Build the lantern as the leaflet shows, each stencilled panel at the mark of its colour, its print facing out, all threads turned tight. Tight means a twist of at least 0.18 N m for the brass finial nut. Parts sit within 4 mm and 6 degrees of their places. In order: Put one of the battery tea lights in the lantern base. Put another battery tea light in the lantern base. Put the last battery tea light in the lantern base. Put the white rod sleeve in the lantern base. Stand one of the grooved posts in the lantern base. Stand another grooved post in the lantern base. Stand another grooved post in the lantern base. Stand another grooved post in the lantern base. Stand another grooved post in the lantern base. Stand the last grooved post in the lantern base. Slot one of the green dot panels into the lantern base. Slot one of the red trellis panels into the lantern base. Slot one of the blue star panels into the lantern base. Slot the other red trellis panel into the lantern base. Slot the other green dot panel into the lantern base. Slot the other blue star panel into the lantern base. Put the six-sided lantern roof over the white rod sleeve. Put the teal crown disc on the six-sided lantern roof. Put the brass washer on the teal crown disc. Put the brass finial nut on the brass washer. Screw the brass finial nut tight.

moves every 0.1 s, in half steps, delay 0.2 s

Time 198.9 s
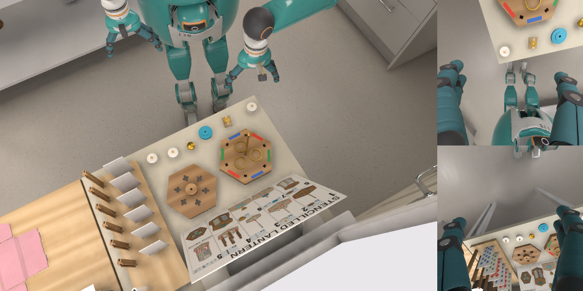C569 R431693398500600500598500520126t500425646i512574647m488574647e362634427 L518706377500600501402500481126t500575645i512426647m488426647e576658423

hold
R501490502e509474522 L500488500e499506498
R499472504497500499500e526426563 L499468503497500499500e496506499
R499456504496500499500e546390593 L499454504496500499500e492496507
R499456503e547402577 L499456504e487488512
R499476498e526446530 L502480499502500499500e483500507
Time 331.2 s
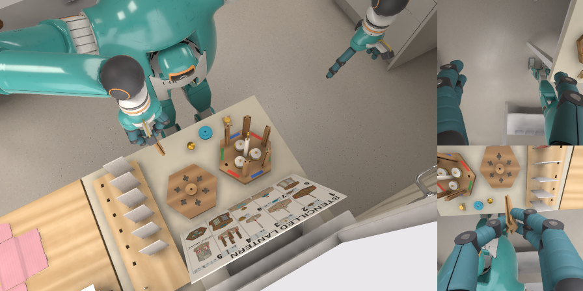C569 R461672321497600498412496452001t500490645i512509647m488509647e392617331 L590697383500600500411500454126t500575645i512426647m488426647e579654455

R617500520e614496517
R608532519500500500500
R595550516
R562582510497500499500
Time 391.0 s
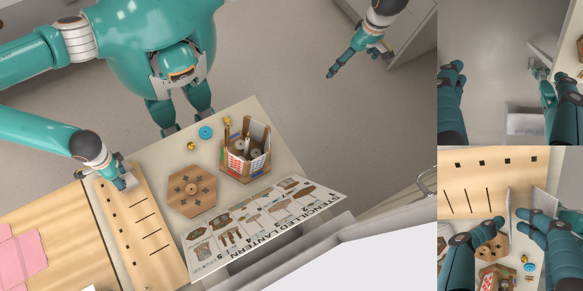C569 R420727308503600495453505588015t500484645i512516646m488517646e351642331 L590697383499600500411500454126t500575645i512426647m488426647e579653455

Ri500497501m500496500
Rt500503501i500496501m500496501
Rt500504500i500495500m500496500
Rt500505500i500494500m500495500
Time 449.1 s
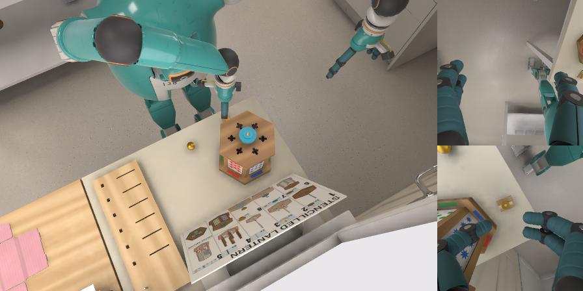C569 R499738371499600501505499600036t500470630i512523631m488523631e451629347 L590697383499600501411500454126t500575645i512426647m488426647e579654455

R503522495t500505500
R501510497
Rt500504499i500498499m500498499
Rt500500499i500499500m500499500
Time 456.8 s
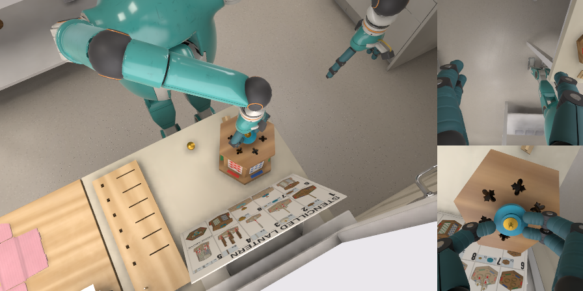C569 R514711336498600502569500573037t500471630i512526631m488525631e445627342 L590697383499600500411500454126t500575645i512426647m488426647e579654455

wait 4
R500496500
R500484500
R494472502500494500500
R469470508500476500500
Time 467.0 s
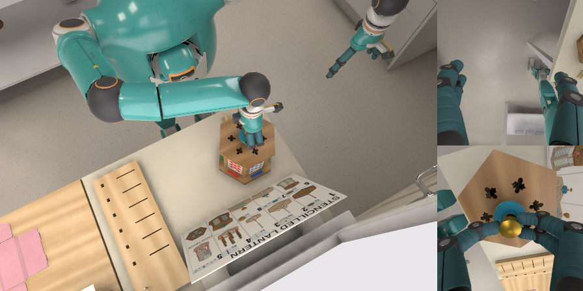C569 R514708336500600500520500402020t500480629i512516630m488516631e440644326 L590697383499600500411500454126t500575645i512426647m488426647e579654455

R498500501500610500500e503474516
R498500501500608500500
R498500501500608500500m500497499
R498500501500610500500
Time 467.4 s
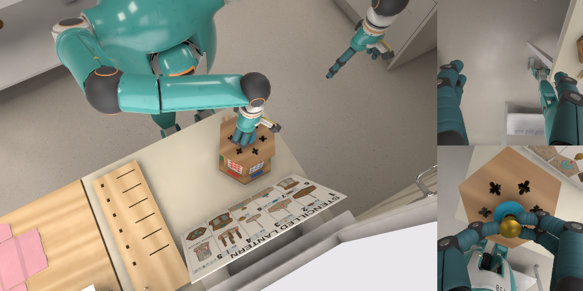C569 R514708336500600500433500426020t500479629i512516630m488516630e440638330 L590697383499600500411500454126t500575645i512426647m488426647e579654455

R498502501500610500500e504474520
R498502501500608500500
R498500501500610500500
R500500500500610500500
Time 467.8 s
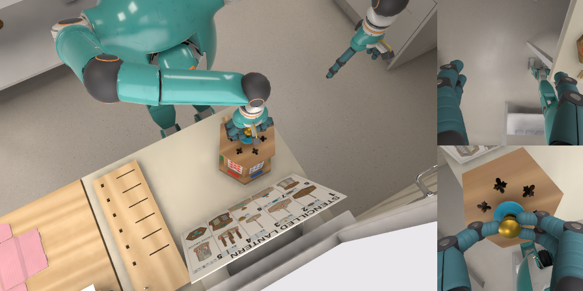C569 R514709336500600500400500500020t500479629i512516630m488516630e441633334 L590697383499600501411500454126t500575645i512426647m488426647e579654455

R500502500500608500500e506474527
R500500500500608500500
R500500500500610500500
R500500500500610500500
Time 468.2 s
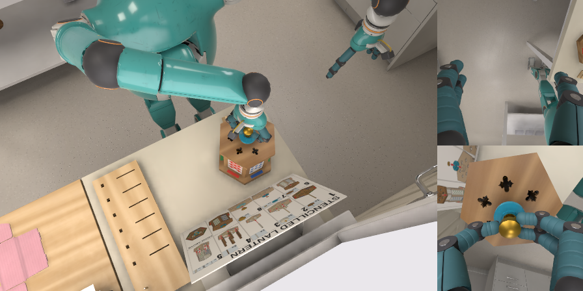C569 R514709336500600500432500574020t500479629i512516630m488516630e443628339 L590697383499600501411500454126t500575645i512426647m488426647e579654455

R498500501500608500500
R498500501500608500500
R500500500500608500500e516480539
R500500500500610500500e511486530
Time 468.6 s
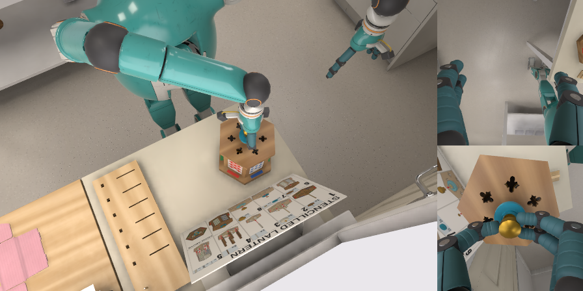C569 R514709336500600500509500600020t500479629i512516630m488516631e445624345 L590697383499600500411500454126t500575645i512426647m488426647e579654455

R498500501500608500500e505496509
R498502501500610500500e500496506
R498502501500602500500
R500500500500562500500
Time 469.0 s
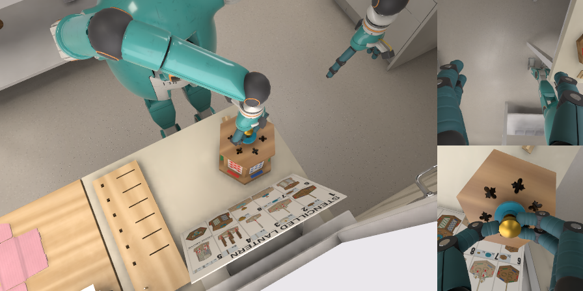C569 R514709336500600500573500568020t500479630i512516630m488516631e446622349 L590697383499600500411500454126t500575645i512426647m488426647e579654455

R500502500500522500500
hold
hold
Rt500502499i500498500m500497499
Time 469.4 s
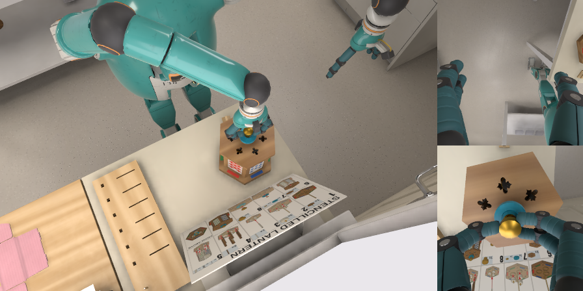C569 R514709336500600500594500535020t500479629i512516630m488517631e447621352 L589697383499600500411500454126t500575645i512426647m488426647e579654455

R498500501t500501500i500499500m500499500
Rt500499500i500501500m500501500
Rt500498500i500502500m500502500
Rt500496500i500503500m500503500
R500500500t500495500i500504500m500504500
Rt500498500i500506500m500506500
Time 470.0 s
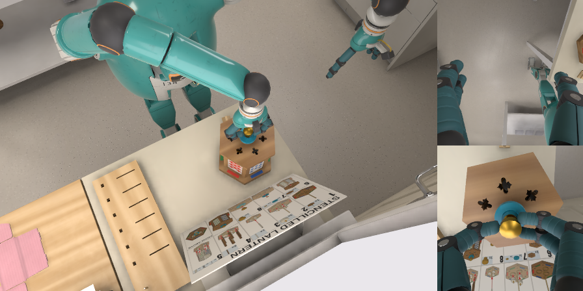C569 R514709336500600500593500536024t500477630i512518631m488519631e447621352 L590697383499600500411500454126t500575645i512426647m488426647e579654455

Ri500504500
Rm500502500
hold
hold
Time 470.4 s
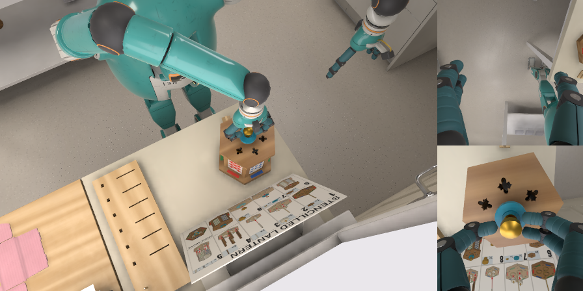C569 R514709336500600500593500536032t500475630i512523631m488524631e447621352 L590697383499600500411500454126t500575645i512426647m488426647e579654455

hold
R500500500500492500500
R500500500500452500500
R500500500500410500500
R500500500500392500500
R500500500500388500500
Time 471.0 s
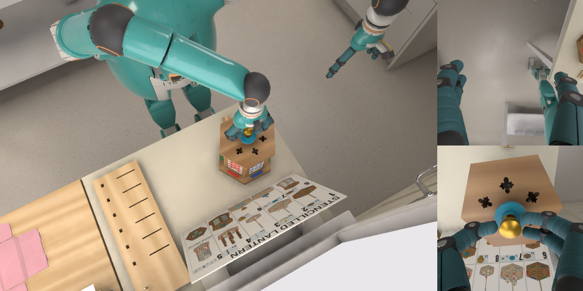C569 R514709336500600500581500558031t500475630i512523631m488524631e446622348 L590697383499600500411500454126t500575645i512426647m488426647e579654455

R500500500500388500500
R499500498500388500500
R500500500500388500500
R500500500500388500500e493518477
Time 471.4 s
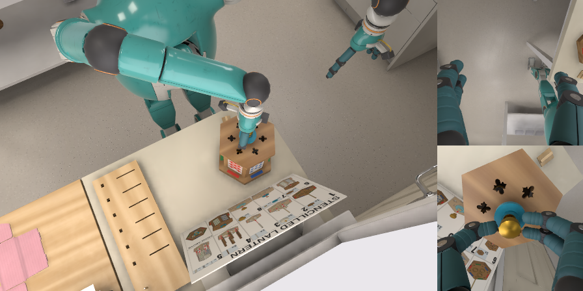C569 R514709336500600500510500600031t500475630i512523631m488524631e443627340 L590697383499600500411500454126t500575645i512426647m488426647e579654455

R500500500500386500500
R500500500500388500500
R500496500498388501500
R500500500498388501500
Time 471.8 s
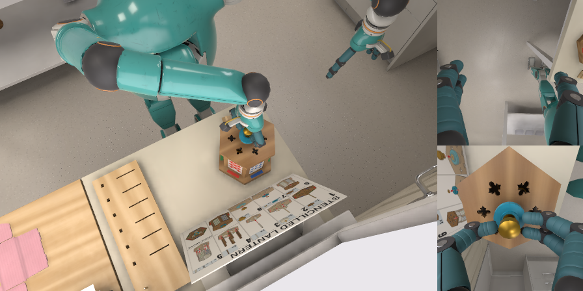C569 R514709336500600500430500572031t500475630i512523631m488524631e441632334 L590697383499600501411500454126t500575645i512426647m488426647e579655455

R500500500500388500500
R500500500500388500500e497520484
R500500500500386500500
R500500500500386500500
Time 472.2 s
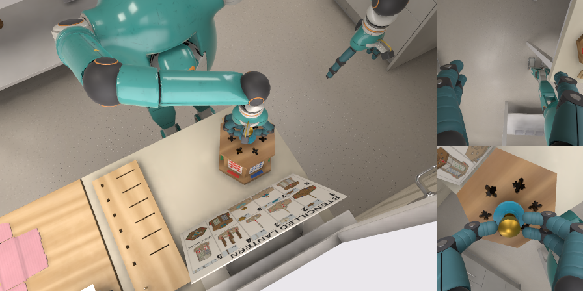C569 R514708336500600499400500495031t500475630i512523631m488524631e440637330 L590697383499600500411500454126t500575645i512426647m488426647e579654455

R500502500501388502500
R500500500501388502500e501520491
R500500500500388500500
R500500500500386500500
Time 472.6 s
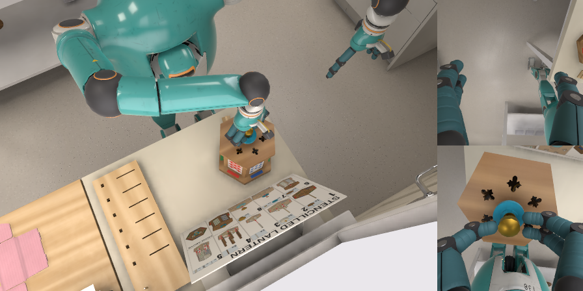C569 R514708336500600500439500421031t500475630i512523631m488524631e440642327 L590697383499600500411500454126t500575645i512426647m488426647e579654455

R500504500500386500500
R502502499500388500500e500516494
R500500500500386500500
R501498502500386500500
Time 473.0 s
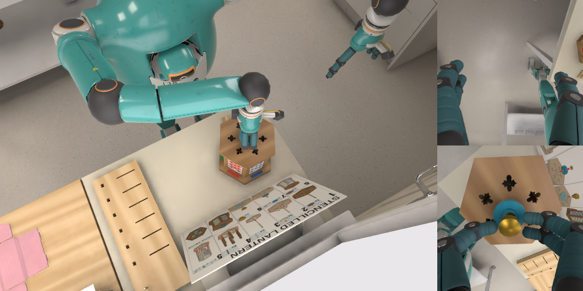C569 R514708336500600500521500402031t500475630i512523631m488524631e440647325 L590697383499600500411500454126t500575645i512426647m488426647e579654455

R498502501501388502500
R499500498500396500500
R500500500500436500500
R500500500500478500500
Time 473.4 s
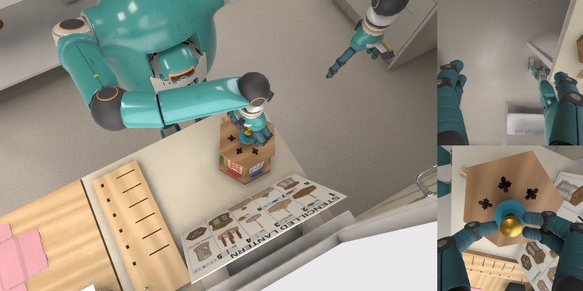C569 R514708336500600500582500443031t500475630i512523631m488524631e440650324 L590697383499600500411500454126t500575645i512426647m488426647e579654455

hold
hold
R502500499t500505500i500496500m500495500
Rt500506500i500495500
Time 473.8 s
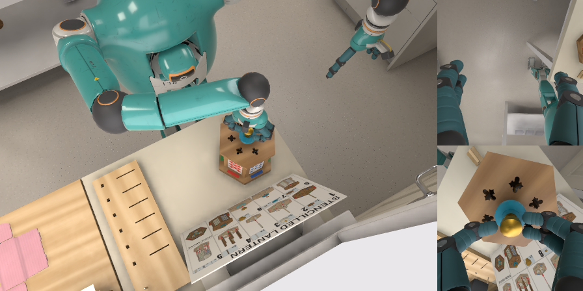C569 R514708336500600500595500469031t500475630i512523631m488524631e440652323 L590697383499600500411500454126t500575645i512426647m488426647e579654455

Ri500495500m500495500
R501500502500508500500t500499500i500495500m500494500
R502500499500548500500i500495500m500494500e501486504
R502500499500590500500i500500499m500497500
